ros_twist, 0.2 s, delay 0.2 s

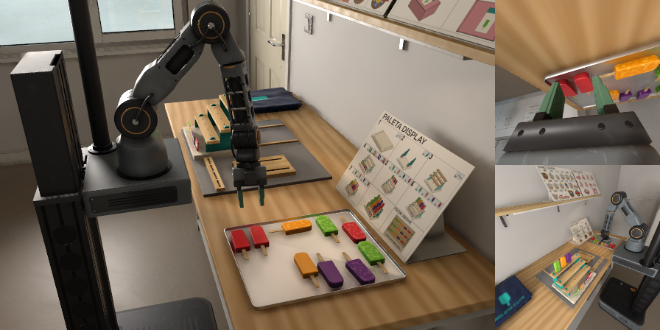R 351 -104 76, -3 -37 -93, 99 -14 3, 48. Base. Camera 67 -1210 775, 22 87 -45, 97 -25 -1

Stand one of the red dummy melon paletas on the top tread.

twist: {linear: {x: 0.000, y: -0.148, z: -0.040}, angular: {x: 0.17, y: 0.02, z: 0.10}}
gripper: {position: 0.048}
cmd_vel: {linear: {x: 0.000, y: 0.000}, angular: {z: 0.00}}
